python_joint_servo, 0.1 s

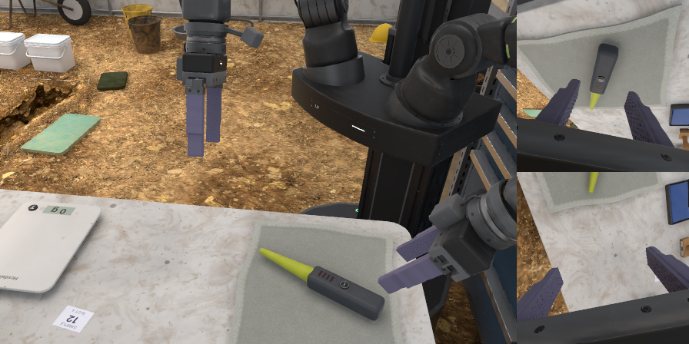R joints -30 36 -4 87 -12 47 77, 579 58 940, 24 24 -94, 67 66 34, 110. L joints 88 50 77 90 -35 72 -84, 480 400 864, 17 -53 -83, 95 31 0, 60. Torso joints 489. Camera 892 613 1319, -50 -65 -57, -79 61 0
right.servo_j([-0.523, 0.626, -0.071, 1.524, -0.210, 0.825, 1.344])
right.gripper.move(0.110)
left.servo_j([1.536, 0.870, 1.349, 1.572, -0.611, 1.254, -1.464])
left.gripper.move(0.060)
torso.move(0.489)

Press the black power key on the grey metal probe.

right.servo_j([-0.523, 0.626, -0.071, 1.524, -0.210, 0.826, 1.344])
left.servo_j([1.535, 0.862, 1.345, 1.568, -0.599, 1.259, -1.470])
torso.move(0.488)
